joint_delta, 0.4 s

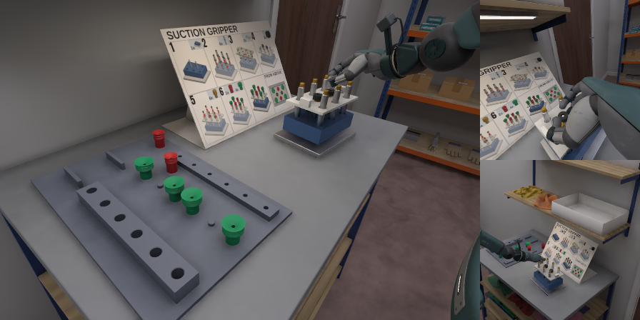R joints 17 -9 142 -15 64, 527 -102 183, 72 35 -60, 46 -89 4, 10, tips 18 29 106, 18 65 108, 7 44 74. Torso joints 480. Base. Camera 224 507 365, 57 -62 -54, -71 -70 5

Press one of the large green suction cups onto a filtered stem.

R500481487531500499t500500501i500501501m500500501 B500500500
